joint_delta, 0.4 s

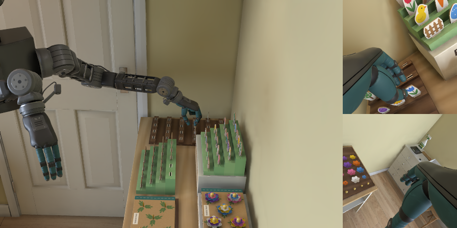R joints 99 6 -76 74 -120 91 -116, 611 69 463, 0 0 -100, 100 0 0, 96, tips 15 -12 123, 21 106 124, 4 106 125, -13 107 122. L joints -46 29 62 97 39 -51 20, 167 796 116, 6 10 -99, -50 -86 -12, 15, tips 15 -32 124, 24 -62 126, 6 -62 125, -10 -40 66. Torso joints 506. Base. Camera 1518 -62 1151, -74 41 -53, 48 88 1

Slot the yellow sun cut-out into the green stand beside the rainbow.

R501500500499500500499500 L487534509378595571392501t500500500i500500500m500500500r500500500 B500500500
